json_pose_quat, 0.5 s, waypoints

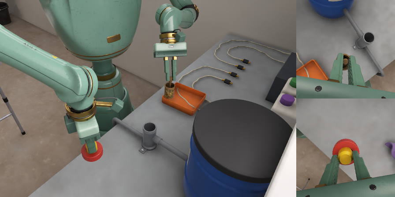R 493 -288 203, -1 0 -100, 97 -23 0, 29. L 413 72 227, 47 -27 -84, -49 -87 1, 12. Base. Camera 897 -400 714, -60 46 -66, 60 80 1
{"right": {"position": [0.493, -0.288, 0.203], "rotation": [0.000, 0.783, 0.622, -0.004], "gripper": 0.029}, "left": {"position": [0.413, 0.072, 0.227], "rotation": [0.076, 0.928, -0.244, 0.272], "gripper": 0.012}, "base": [0.000, 0.000, 0.000]}

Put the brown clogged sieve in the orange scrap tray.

{"right": {"gripper": 0.019}, "left": {"position": [0.374, 0.169, 0.185], "rotation": [0.064, 0.938, -0.204, 0.274], "gripper": 0.000}}
